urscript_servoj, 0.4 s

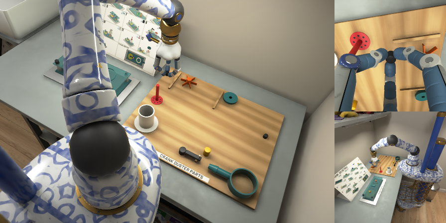R joints -48 56 -53 96 53 56 13, 545 103 107, 0 -1 -100, 78 -62 1, 12, tips 0 -13 146, 13 7 146, -13 7 147. Torso joints 593. Base. Camera -104 -200 785, 56 24 -79, 48 -87 7
servoj([-0.8370, 0.9858, -0.9251, 1.6801, 0.9257, 0.9706, 0.2340])
rq_move(233)
set_thumb([0.000, -0.013, 0.146])
set_index([0.013, 0.007, 0.146])
set_middle([-0.013, 0.007, 0.147])
set_torso([0.593])
set_base([0.000, 0.000, 0.0000])

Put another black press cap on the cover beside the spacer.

servoj([-1.0421, 0.9701, -0.9348, 1.6813, 0.9116, 0.9884, 0.4399])
rq_move(255)
set_thumb([0.000, -0.010, 0.145])
set_index([0.007, 0.005, 0.144])
set_middle([-0.007, 0.005, 0.144])
set_base([0.000, 0.000, 0.0001])
